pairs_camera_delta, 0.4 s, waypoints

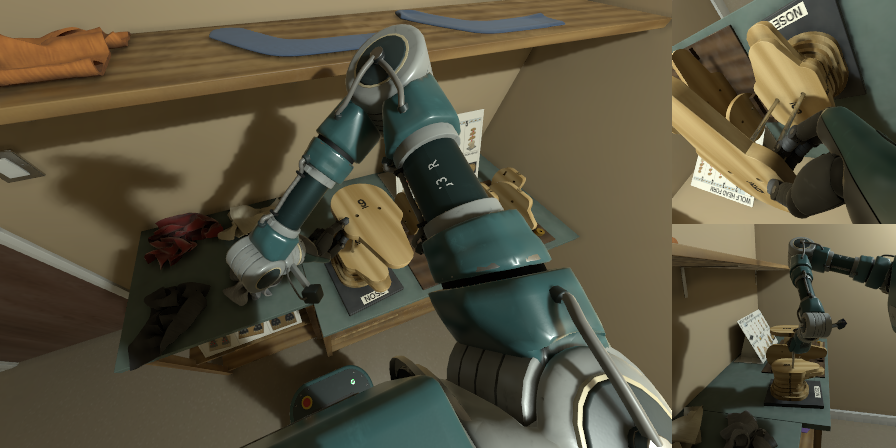R 21 6 516, 66 -64 38, 9 58 81, 11, tips 14 32 124, 23 59 125, 6 58 125, -10 43 56, -22 41 51. Base. Head -20 53. Camera 724, 0 -60 -80

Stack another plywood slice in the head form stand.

position x=-1 y=+12 z=+15 rotation rx=-0.4 ry=-0.2 rz=-0.5 grip=-11 thumb thumb_x=+0 thumb_y=+19 thumb_z=-7 index index_x=-1 index_y=-8 index_z=-3 middle middle_x=+0 middle_y=-8 middle_z=-3 ring ring_x=+0 ring_y=+0 ring_z=+0 little little_x=+0 little_y=+0 little_z=+0 | base forward=+0 left=+0 turn_left=+0.0 | head pan=+0.1 tilt=-0.1
